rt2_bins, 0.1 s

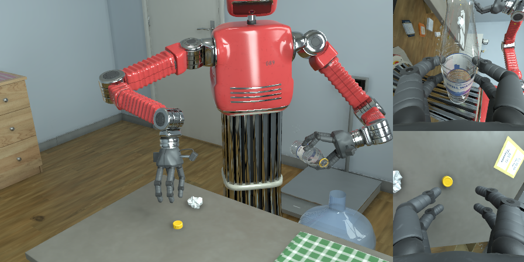R 567 -370 854, 34 -6 -94, 87 -37 34, 60, tips 18 -38 147, 18 38 147, -18 38 147, -18 -38 147. L 433 113 886, -17 -92 -34, -11 -33 94, 46, tips 19 31 145, 18 -31 146, -18 -32 146, -18 33 146. Camera 1725 -357 1521, -93 6 -37, 9 99 -6

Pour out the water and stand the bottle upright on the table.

0 128 128 128 128 128 128 134 128 128 128 128 128 128 128 128 128 128 128 128 133 119 129 130 113 128 193 128 128 128 128 128 128 128 128 128 128 128 128
